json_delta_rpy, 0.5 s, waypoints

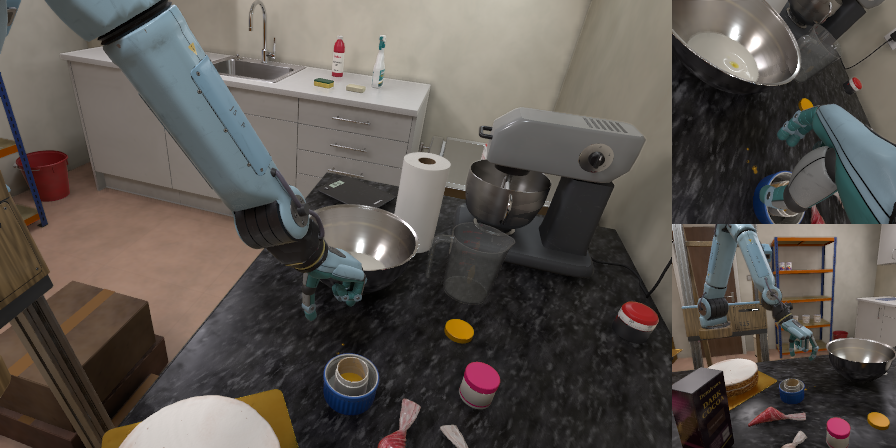R 644 274 133, 3 -2 -100, 66 75 1, 58, tips 15 10 125, 23 83 126, 6 83 125, -10 40 66, -21 39 60. Camera 728 -265 617, -14 85 -51, 98 21 8

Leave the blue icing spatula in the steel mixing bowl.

{"arm": {"position": {"x": -129.9, "y": 155.7, "z": 34.5}, "rotation": {"roll": -2.7, "pitch": -3.2, "yaw": 22.4}, "thumb": {"thumb_x": -0.1, "thumb_y": -0.5, "thumb_z": 0.0}, "index": {"index_x": 0.0, "index_y": 0.2, "index_z": 0.0}, "middle": {"middle_x": 0.0, "middle_y": 0.2, "middle_z": 0.0}, "ring": {"ring_x": -0.1, "ring_y": -0.1, "ring_z": 0.0}, "little": {"little_x": -0.4, "little_y": 0.3, "little_z": 0.0}}}
